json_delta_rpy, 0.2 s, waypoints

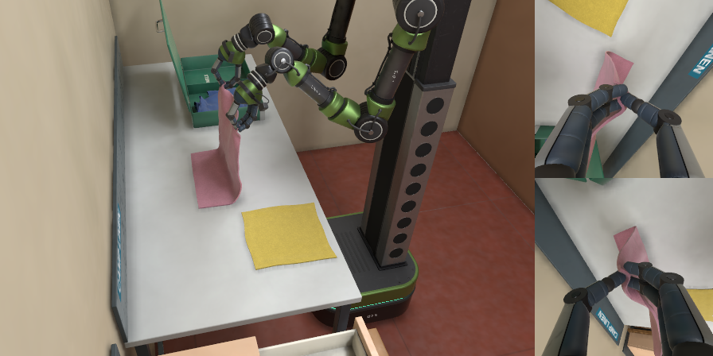R 550 -138 1108, 30 0 -95, -92 27 -29, 0, tips 0 -5 141, 12 8 144, -12 9 144. L 550 127 1109, 31 0 -95, 89 35 29, 0, tips 0 3 141, 12 -4 143, -12 -7 144. Base. Camera 757 1355 1953, -18 -74 -65, -97 23 1

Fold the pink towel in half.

{"right": {"position": {"x": -23.9, "y": -0.4, "z": -23.6}, "rotation": {"roll": -0.2, "pitch": 0.6, "yaw": 0.0}, "thumb": {"thumb_x": 0.0, "thumb_y": 21.1, "thumb_z": -13.1}, "index": {"index_x": 0.0, "index_y": -17.7, "index_z": -9.0}, "middle": {"middle_x": 0.0, "middle_y": -18.3, "middle_z": -9.4}}, "left": {"position": {"x": -24.0, "y": -0.4, "z": -24.6}, "rotation": {"roll": -0.2, "pitch": 1.1, "yaw": 0.0}, "thumb": {"thumb_x": 0.0, "thumb_y": -21.8, "thumb_z": -14.8}, "index": {"index_x": 0.0, "index_y": 16.6, "index_z": -8.9}, "middle": {"middle_x": 0.0, "middle_y": 19.8, "middle_z": -10.6}}, "base": {"forward": 0.0, "left": -0.1, "turn_left": 0.0}}
